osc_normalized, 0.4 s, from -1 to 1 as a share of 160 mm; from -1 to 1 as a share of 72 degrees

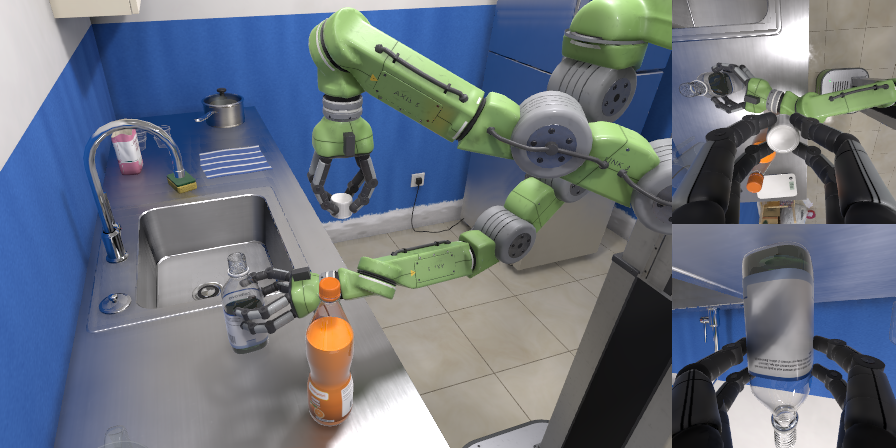R 761 -208 1028, 93 -28 -23, 29 96 0, 63, tips 19 -42 146, 18 37 146, -18 39 146, -18 -40 146. L 587 -166 1245, 0 0 -100, -100 8 0, 13, tips 18 13 146, 18 -16 146, -18 -17 146, -18 16 146. Camera 814 483 1634, -27 -80 -54, -95 32 0

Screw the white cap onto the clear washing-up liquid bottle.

[-0.568, 0.136, -0.003, 0.000, 0.000, 0.000, 0.22, 0.000, 0.000, 0.000, 0.000, 0.000, 0.000, 0.000, 0.000, 0.000, 0.000, 0.000, 0.000, 0.000, 0.000, 0.000, 0.000, 0.000, 0.000, 1.00, 0.000, 0.000, 0.000, 0.000, 0.000, 0.000, 0.000, 0.000, 0.000, 0.000, 0.000, 0.000]
